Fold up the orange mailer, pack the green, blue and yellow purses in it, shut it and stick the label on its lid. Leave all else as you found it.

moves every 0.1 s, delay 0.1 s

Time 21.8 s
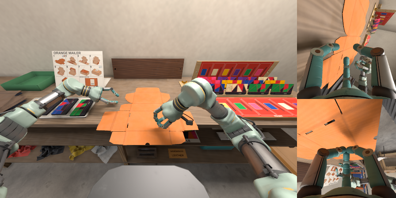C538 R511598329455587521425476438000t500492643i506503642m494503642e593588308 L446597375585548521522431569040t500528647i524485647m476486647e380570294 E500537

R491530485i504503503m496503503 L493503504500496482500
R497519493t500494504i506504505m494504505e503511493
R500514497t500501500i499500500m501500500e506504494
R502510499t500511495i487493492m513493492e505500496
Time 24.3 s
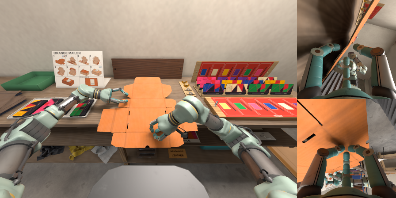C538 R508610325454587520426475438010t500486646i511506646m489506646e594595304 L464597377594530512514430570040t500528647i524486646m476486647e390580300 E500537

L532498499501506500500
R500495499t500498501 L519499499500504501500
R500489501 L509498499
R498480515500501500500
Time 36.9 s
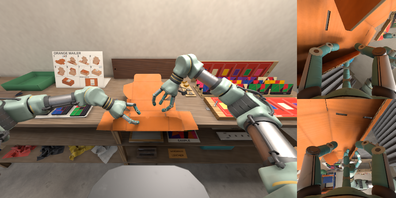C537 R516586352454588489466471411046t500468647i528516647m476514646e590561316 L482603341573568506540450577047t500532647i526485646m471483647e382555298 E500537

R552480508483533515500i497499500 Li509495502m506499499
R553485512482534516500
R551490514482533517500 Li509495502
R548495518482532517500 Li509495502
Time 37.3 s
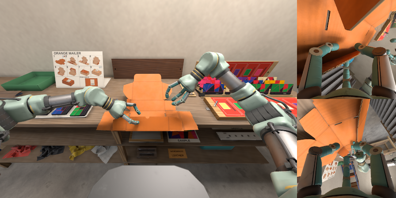C537 R533579355437577494443448436040t500472646i525514646m476514646e604565308 L482603341573568506540450577048t500532647i526485646m472483646e382555298 E500537

R539510528482530519500 Lm506500500
R530524538482527521500 Li510495502
R522536546482525522500
R517542546483523522500 Lm505500499
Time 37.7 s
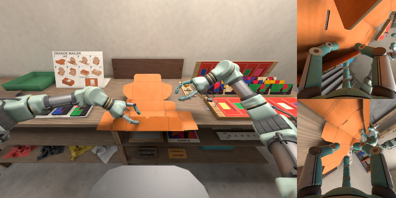C537 R545582365421561503441425469040t500472646i524514646m476514646e610574302 L482603342573568506540450577047t500532647i527485647m473483647e382555298 E500537

R510548536487518517500 Lm505501499
R503551523492511511500
R499539511496505505500 Li510494502
R498521504
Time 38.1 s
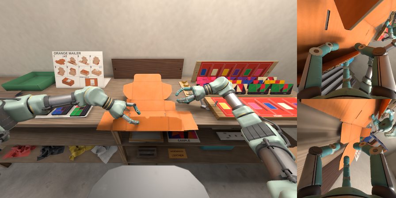C537 R548597376412546511453412491040t500472646i524514646m476514646e606584301 L482603341573568506540450577047t500532647i527485647m473483647e382555298 E500537

hold
Li511494502
Lm505502499
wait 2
Li511493501
R499499500
Li512493501m505502498
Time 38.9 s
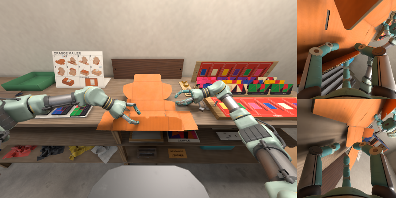C537 R548601377412546511453412492040t500472646i524514646m476514646e604587301 L482603341573568506540450577047t500532647i527485646m473483647e382555298 E500537

Li512493502
hold
Lm504502499
hold
Li512492502
R493499499500498500500 Lm504503499
R483499499500495500500
R473499499500492500500
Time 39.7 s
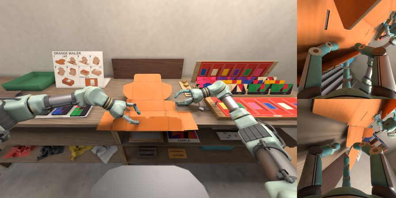C537 R547601377412546511453412492040t500472646i524514646m476514646e604587302 L482603341572569506540450577047t500532647i527485646m473484646e382555298 E500537

R468499499500491500500
R472494493503493499500e485502509
R482486482507498497500
R489478472511503494500 L500507499
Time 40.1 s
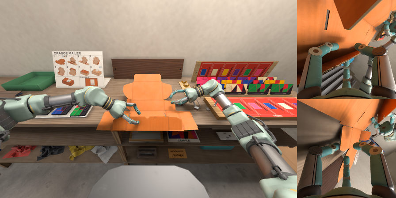C537 R538601377411546503454412487040t500472646i524514646m476514646e599586306 L482603341573569506540450577047t500532647i527485646m472484646e382555298 E500537

R490474466513507492500 Li513492502
R483473467514507490500
R473475473513507488500 Li513491503
R464480481512506487500 Lm504503500
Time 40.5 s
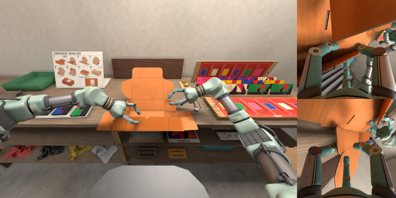C537 R535594368416552514446418479040t500471647i524514646m476514646e606591298 L482603341572569506540450577047t500532647i527485646m473484646e382555298 E500537

R457487490510506486500
R454495498509505487500
R454504505507504488500t500503499
R458514511506503490500 Li513491502m504502499
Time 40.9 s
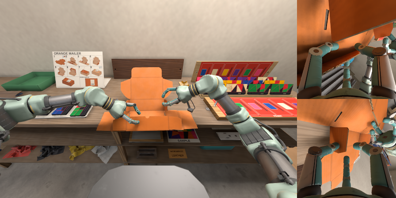C537 R523589364426561527433431473041t500470647i524514646m476514646e604589301 L482603342573568506540450577047t500532647i527485647m472485647e382555298 E500537

R464524515505503491500
R472527516503502493500t500502500 Lm504501499
R484520511502501495500
Li514490502
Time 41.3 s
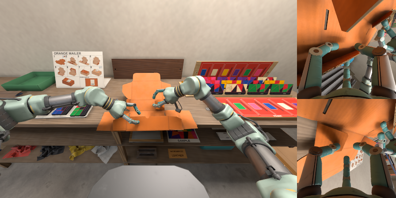C537 R510596368434567533425440472039t500473646i524514646m476514646e595589307 L482603342573568506540450577047t500532647i527485647m472485647e382555298 E500537

R499502501t500499501
R503495497
R510482489t500498501
R519471482
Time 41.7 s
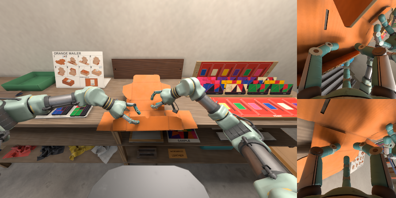C537 R509598369435569534424442472039t500474647i524514646m476514646e593589307 L482603342573568507540450577047t500532647i527485647m472485647e382555298 E500537

R528466478t500498500 Lm504500499
R534468478 Li514489502
R539471480
R537477483500496498500
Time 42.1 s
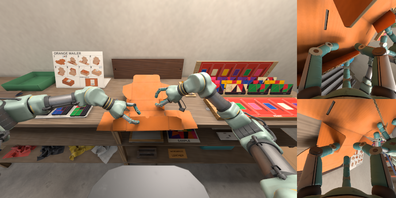C537 R516589363436568534424442472040t500472647i524514646m476514646e601584305 L482603342573568507540450577047t500532647i527485647m472484647e382555298 E500537

R525485488502486491500
R512492493503475484500 Lm504501499
R502497497505467479500
R498499498505465477500
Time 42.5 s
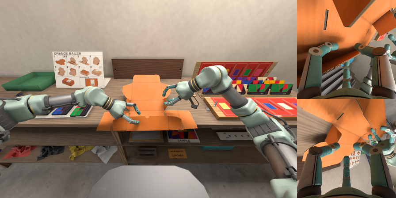C537 R526583359437573528423449462040t500472647i524514646m476514646e607577303 L482603342573568507540450577048t500532647i528484647m473484647e382555298 E500537

R498499498505464477500
R498499497505465477500
R498499497505464477500
R498499497505464477500 Li515490502
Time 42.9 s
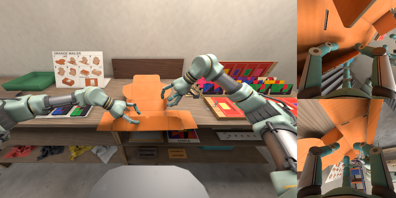C537 R526584358451586510435470430040t500472647i524514646m476514646e602562309 L482603342573568507540450577048t500532647i527484647m472484647e382555298 E500537

R498499498505464477500
R497499497506465477500
R497500497506465477500
R495502496505466478500
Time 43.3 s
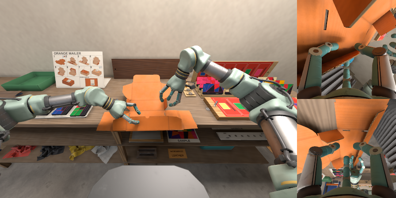C537 R526584357473596499462489408040t500472647i524514646m476514646e593548314 L482603342573568507540450577048t500532647i527484647m472484647e382555298 E500537

R490506496504470481500 Li515489502
R480514496503477485500
R468525495502486491500
R463538496e466525514
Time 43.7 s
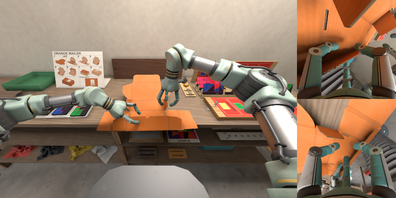C537 R523586355496600499495499400040t500472647i524514646m476514646e583539317 L482603342573568507540450577048t500532647i527484647m472484647e382555298 E500537

R468551497
R479554498
R491545499
R497531498
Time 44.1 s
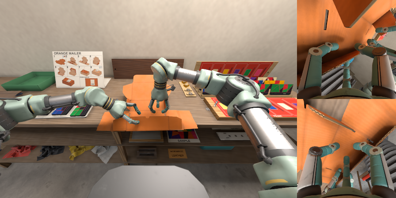C537 R513601355500600500501500400040t500472647i524514646m476514646e574548321 L482603342573568507540450577048t500532647i527484647m472484647e382555298 E500537

R500521499
R501515499
R501512499
hold
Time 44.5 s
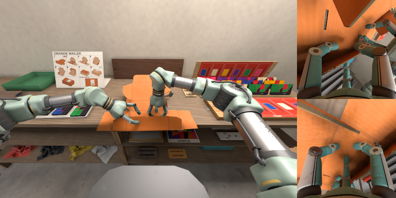C537 R512608355500600501501501400040t500472646i524514646m476514646e574553321 L482603342573568507540450577048t500532647i528484647m472484646e382555298 E500537

Rt500502500i498499500m501499500
Rt500505498i494496498m506496498
Rt500509497i489493496m511493496 Lm503500499
Rt500512496i485491494m515491494 Li514488502
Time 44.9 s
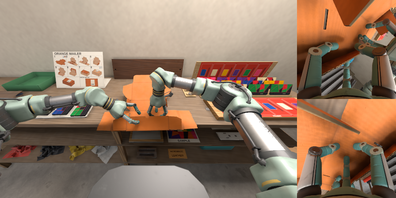C537 R512608355500600501501501400036t500473645i522513645m478513645e574553322 L482603342573568507540450576048t500532647i528485647m472484646e382555299 E500537

L499501499502502499500
Rt500496503i509505504m491505504 L497493499506504499500m504501499
Rt500492505m487508506 L494487497514511497500
Rt500490505 L490483494522517495500
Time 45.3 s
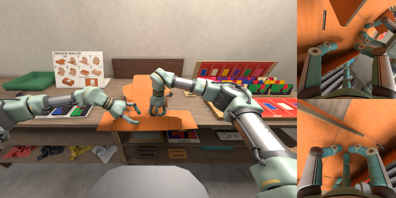C537 R512609355499600502501502400021t500479643i515508643m486508643e574554321 L482602341573568507542447574052t500532647i531480648m472483646e382555297 E500537

Rt500490505i509506504m490506504 L491487494521516495500i507496501
R501510497t500490504i509506503m491506503 L494493496514511497500i493506499m504502499
Rt500489505i509506504m490506504 L498498498i488509498
Rt500489504i509507503m490506503 Li488509498m504502500
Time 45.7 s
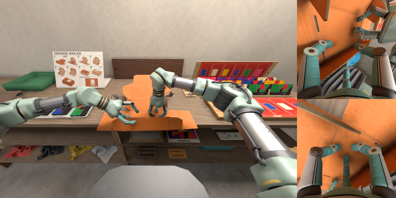C537 R512608355499600502500502400031t500476645i521511645m480511645e575554321 L480598340577563509549432554056t500532647i538477649m472484646e378557294 E500537

Rt500488504i509507504m490506504
Rt500487504i509507504
R501500500500500500500t500487504i509507504m490506504
Rt500486504i509507504
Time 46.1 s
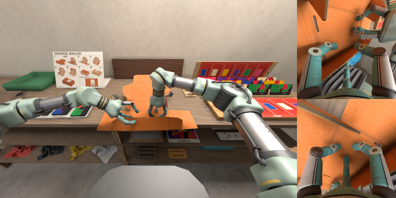C537 R512608355499600501500501400035t500475646i523512646m477513646e574553322 L479598340577563508550431553048t500532647i528483647m472485647e378557294 E500537

Ri509507503m491506503 L501499500m504500499
hold
Rt500497500i506503501
R502506498t500499499i505502501m496502500 L499497497506503499500
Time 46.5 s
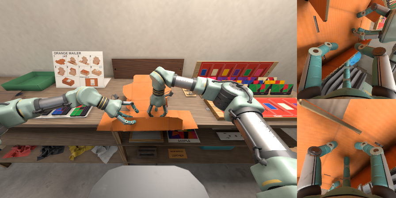C538 R512608355499600502500502400051t500464649i527517648m472517648e574553321 L480598340577563508550432553048t500532647i528483647m473485647e378557293 E500537

R503513497498500499500t500502499i503501501m497501500 L495493493516509496500m504500499
R503516496t500504499i503500501m498501500 L491488487525515493500
R503516496t500505499i502500502m499500501 L488482480531517491500
Rt500507499i502499502m500500501 L487476473530516492500m503500499
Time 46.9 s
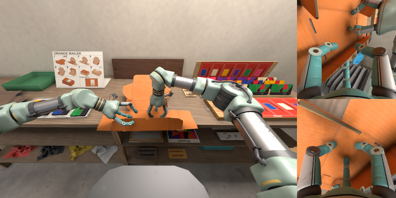C537 R512608355500600502500502400052t500463648i527517647m472516647e574553321 L478596337581557511551421535048t500532647i528483647m474484647e375559290 E500537

R503516497t500509498i501499501m501500501 L485470464525511495500m502500499
Rt500509498m502500501 L482471456515504503500m501500499
Rt500508498i500499501m503500501 L477476448503494512500m498500500
L474483444493487520500m497500501
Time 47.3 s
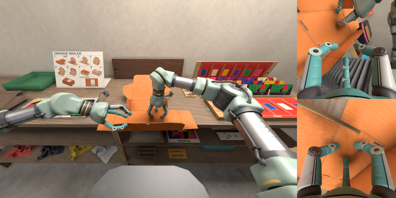C537 R512608355500600500500500400045t500472646i527515646m472514646e574553322 L472587326584551516551414507046t500532647i528483647m476484645e367560278 E500537

Ri498500502m504501502 L471488444487482524500m497500501
Rt500499501m505502502 L475492455488483522500
Rt500497501i497501502m506502501 L484495473
L493498489496494507500
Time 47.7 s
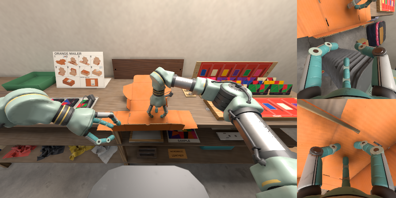C537 R512608355499600500500500400043t500474646i527514647m472513647e574553322 L463584309566571523566430527048t500532647i528483647m473484646e361550267 E500537

Ri496501501m507502500 L499499498
Ri495501501m508502500
hold
Ri494501501m509503500 L502503500
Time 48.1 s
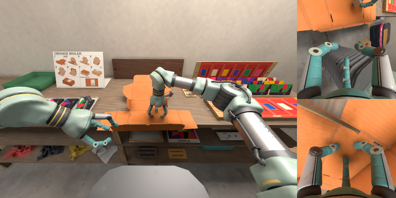C537 R512608355500600499500499400043t500473646i527514647m472514647e574553322 L462583308563574523568433530048t500532647i528483647m473484646e361548267 E500537

Rt500498500m509502500 L501521504500501500500
Ri494501501 L500542508e500514501
Ri494501501 L499552518
Rt500499501i494501501 L499548527
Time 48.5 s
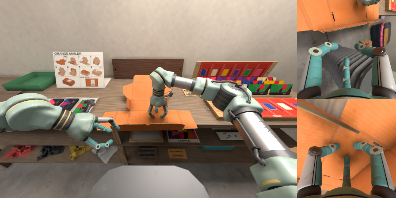C537 R512608355500600500500500400040t500472646i526514646m478514646e574553322 L461591309563574522568433530048t500532647i528483647m473484646e361551267 E500537

Rt500499501i493501501m503501501 L500532531503504502500
Rm501501501 L499518528506508504500
L499508521510513506500
Rm500501501 L498504514512516507500
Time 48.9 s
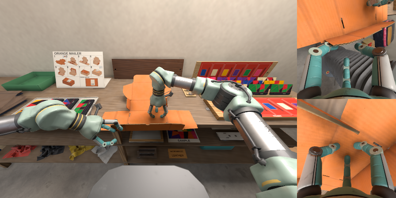C537 R512608355500600500501500400039t500472646i526514647m479515646e574553322 L461602318563575522571434524048t500532647i528483647m473484646e363555271 E500537

Ri492501501m499501501 L498502510514518508500i500501500
Rt500498501 L499502509514518508500
Rm498500502 L499502509514518508500
L499502509514518509500
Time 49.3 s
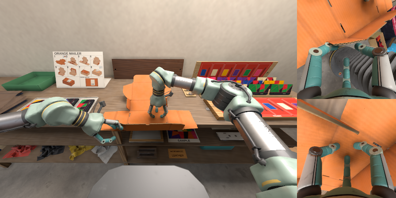C537 R512608355501600500501500400039t500472647i525514647m479515646e574553322 L460603322560577521579438499047t500532647i527483647m473484646e364554274 E500537

Rm497500501 L500501508513519510500
Ri492501500 L503499509511519511500
Rm496500501 L505497509509519512500
L507496509509519512500
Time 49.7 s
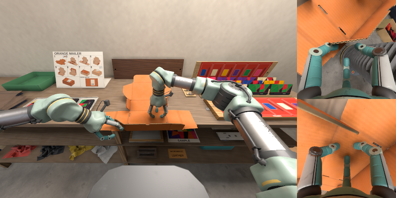C537 R512608355501600500501500400039t500472647i525514647m478515646e574553322 L460604325556580520582449474047t500532647i527484647m473484646e366553277 E500537

Rm496500502 L507495509509519513500e516483523
Rm495499502 L509495508508518513500i502502499
L514490508503515516500
L522486507498510518500
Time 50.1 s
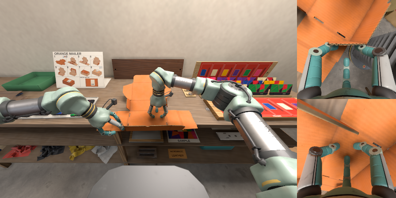C537 R512608355501600500501500400039t500472647i524514647m478515646e574553322 L461603327548586517581464453047t500531646i528484646m473484646e371549284 E500537

Rm494499502 L532483505493503518500i501501500
L540484503489496515500t500506501
Rm493499502 L538489500488488510500t500503501
Ri493500500 L533493497488482505500t500502501i501502501
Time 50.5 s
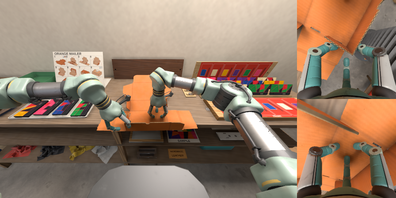C537 R512608355501600500501500400039t500472647i524514647m477515646e574553322 L470599328531595508584476452048t500532646i528484646m473484646e384539298 E500537

Rm493498502 L527497495490479502500
L523498495491478501500
Rm493498502 L519500494491477501500
Rm492498502 L517499495492477500500
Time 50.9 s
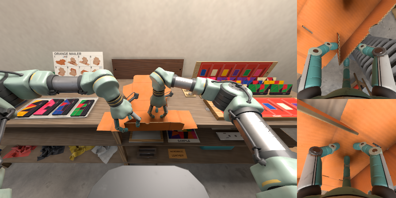C537 R512608355501600501501501400039t500472647i524514647m477515646e574553322 L479597327527596503594475475049t500533647i529484647m473484646e395536306 E500537

L516499495492477500500t500499500i499502500
Ri494500499 L515499495492478500500
L511500496494484500500i498502499
Rm491498502 L506500498
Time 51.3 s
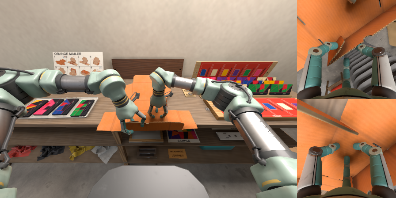C537 R512608355500600501501501400039t500472647i523514646m477515646e574553322 L484597325526597501597474502048t500532647i529484647m473484646e400536309 E500537

Ri497501500 L502500499499497500500t500500499
Rm491497503 Li498501499
Ri500501501m490497503
L499499501501502500500t500501500i498501499
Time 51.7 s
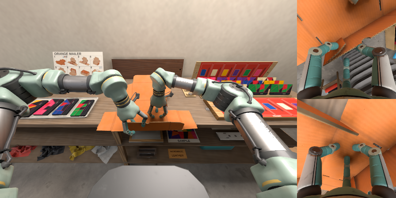C537 R512608355500600501501501400037t500472646i520514646m477515646e574553322 L485597324526597501596474508047t500531646i529485647m473484646e401536310 E500537

Ri502500501m490496503 L491500504505514500500e492495494
Ri503500501m490497503 L482500508509527499500i498500499
L471499510513537498500i498500500
Ri505500502 L464495510515540497500i498499500
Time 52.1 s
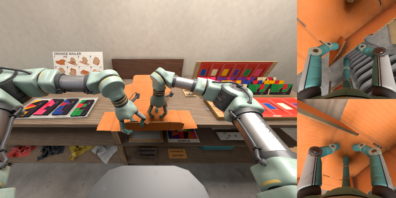C537 R512608355499600501500501400038t500472646i520514646m474512646e574553322 L482597326526596502596474489047t500533646i528485646m473484646e399535309 E500537

L461481507516536493500
Ri506500502m493501503 L464468504515531489500
Rt500497502m493501504 L475469502510520489500i500500501
Ri507500503m493502504 Li501500500
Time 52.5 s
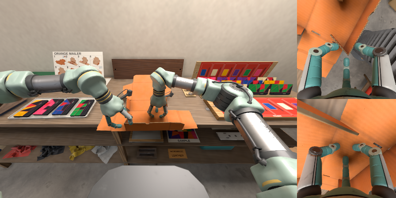C537 R512608355499600501500501400038t500473646i521514646m474512646e575553322 L470591328536593507581472449047t500533646i526484646m473484646e386535299 E500537

Ri508500502m493502504 L496493501502504498500
Ri508501502m493503504 L501498501i501500500
hold
Ri508500502m492504504
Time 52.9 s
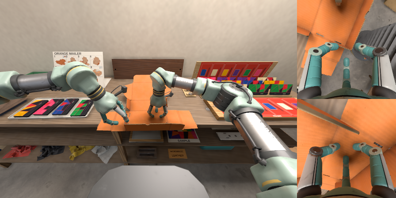C537 R512608355499600501500501400038t500473647i523514646m476512646e575553322 L468588328540591507577471443048t500533646i527484646m473484646e381536294 E500537

Rt500496501
Ri507500503m491505504
L501501501
Ri507501503m491506504
hold
Rt500496501m490507504
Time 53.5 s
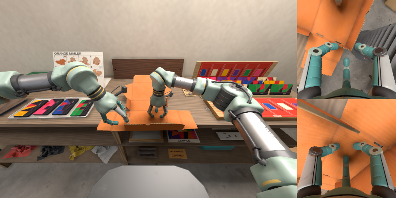C537 R512608355499600501500501400038t500472647i524514646m477511646e574553322 L468588328540591507577471443048t500533646i528484647m473484646e381536295 E500537

hold
Rm490508504
hold
Rm490509504 L489497504500501495500t500496500i497502500m503502500
Ri507502503 L468493510502504486500
Rm489510503 L447489516504506476500t500499500i499501500m501501500
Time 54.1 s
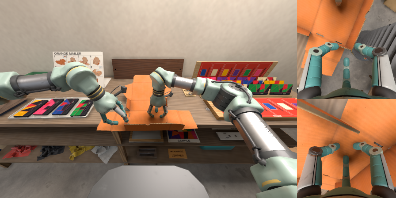C537 R512608355499600500500500400039t500472646i524514646m476512646e574553322 L467588329542590507576469442045t500531646i527485647m474485646e381536294 E500537

L434487519505507471500t500493498i490505497m509505497
Rm489511503 L433496515507507472500t500499500i499500500m501500500
L438514507509507476500t500494499i493504498m507504498
L445532499511507480500t500502501i503498501m497498501
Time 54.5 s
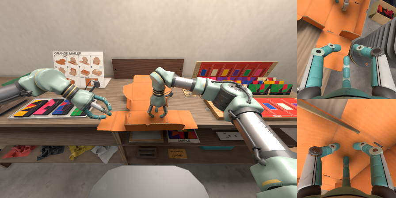C537 R512608355500600501500501400040t500472646i524514646m475513646e575553322 L448585334568573507559452435034t500526646i521487645m479488645e367548277 E500537

Rm491510504 L448544494512506483500
L457552493511505486500
L470559495508503490500
Rm493508504 L494552497505502495500e500513499
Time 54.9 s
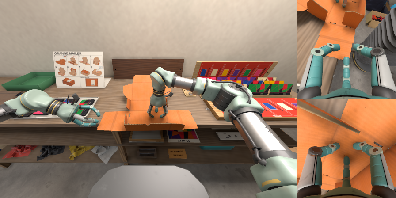C537 R512608355499600500500500400042t500471647i524514646m474516647e575553322 L431598333581557511545450426038t500528646i523486646m477486646e359558262 E500537

Ri507502503 L519533500e504508510
Rm494507503 L533501502
Ri507503503 L533469504
Rm494506503 L529448508
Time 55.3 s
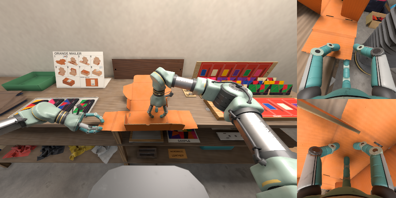C537 R512608355499600500500500400042t500471647i524514646m474516647e575553322 L436608333583554511542451424039t500528646i524486646m476486646e360562262 E500537

L531440512
Rm495505503 L537443517
Rt500498501 L545449521m501501500
Rm496505503 L550456524e522484543
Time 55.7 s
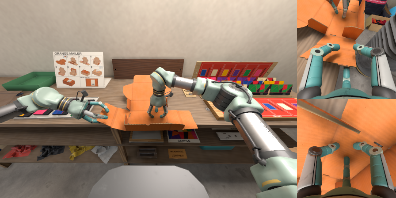C537 R512608355499600500500500400042t500471647i525514646m474516647e575553322 L446590337583555511542451424040t500528646i524486646m474485646e362558268 E500537

L556464524e526483546
Rm497504503 L561472521m503501500e529485546
L566480516e531485544
Rt500498501m497503503 L557487511
